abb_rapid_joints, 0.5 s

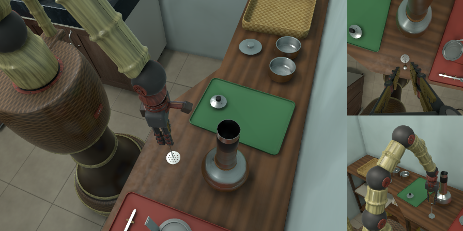R joints 9 20 24 107 0 29 160, 529 -79 183, 0 0 -100, 20 -98 0, 31. Torso joints 350. Base. Camera 766 -427 930, -27 47 -84, 94 31 -13
MoveAbsJ [9.0,20.0,23.7,107.2,-0.2,28.7,159.9], vmax, fine, tool0;
g_MoveTo 30.5;
Set_torso [349.7];
Set_base [0.0,0.0,0.0];

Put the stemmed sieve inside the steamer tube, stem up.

MoveAbsJ [9.1,20.7,24.1,106.9,-0.4,28.1,159.9], vmax, fine, tool0;
g_MoveTo 24.6;
Set_base [0.0,-0.1,0.0];
